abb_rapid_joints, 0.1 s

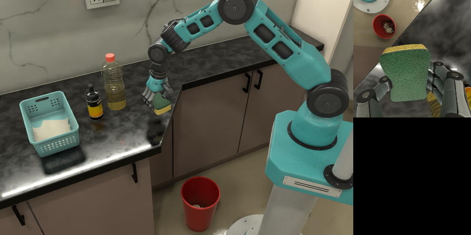R joints 0 46 90 -3 38 -53, 587 8 899, 10 3 -99, 58 81 9, 46, tips 0 -35 121, 19 26 123, 0 26 123, -19 25 123. Camera 207 900 1652, 24 -72 -65, -95 -32 1
MoveAbsJ [0.4,46.4,89.5,-2.5,38.2,-53.0], vmax, fine, tool0;
g_MoveTo 45.7;
Set_thumb [0.0,-35.0,121.5];
Set_index [19.3,25.6,123.1];
Set_middle [0.0,25.5,123.2];
Set_ring [-19.3,25.3,123.2];

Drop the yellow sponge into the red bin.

MoveAbsJ [3.8,41.4,100.7,-2.3,33.2,-56.8], vmax, fine, tool0;
g_MoveTo 31.8;
Set_thumb [0.0,-31.0,121.5];
Set_index [19.3,23.4,122.5];
Set_middle [0.0,22.7,123.3];
Set_ring [-19.3,23.3,123.2];
